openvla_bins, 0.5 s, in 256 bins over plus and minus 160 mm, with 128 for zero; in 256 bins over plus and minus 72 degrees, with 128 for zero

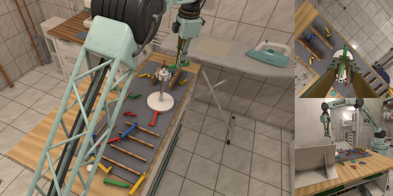R 162 -181 1016, -4 70 72, 22 71 -67, 12. Base. Camera 1726, 3 -70 -72

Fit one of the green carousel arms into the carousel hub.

126 132 132 127 129 126 0 128 128 128
